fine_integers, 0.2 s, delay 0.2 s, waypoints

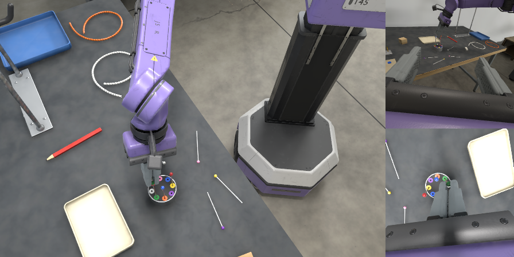R 587 -523 131, 34 -2 -94, 43 -89 17, 6. L 520 25 274, 0 -100 -7, -100 0 -1, 94. Camera 845 -414 785, -51 -4 -86, -10 100 1
58744,-52311,13055,29166,7075,5115,566,52034,2548,27374,12533,-12710,11831,9400

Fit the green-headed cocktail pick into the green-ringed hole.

58730,-52106,11855,29157,7079,5131,1,52018,2564,27389,12530,-12711,11833,9400
